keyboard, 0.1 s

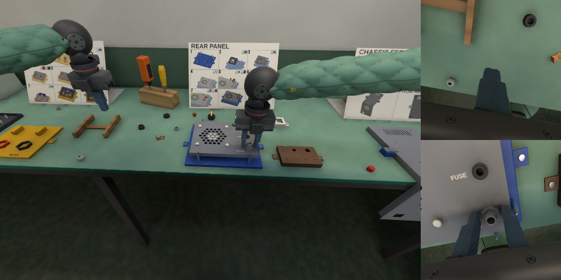R 132 402 435, 0 100 0, 100 0 -5, 30. L -368 320 535, 0 100 0, 100 0 -5, 0. Base. Head 3 41. Camera 469, 0 66 75, 100 0 0

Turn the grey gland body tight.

R> x30
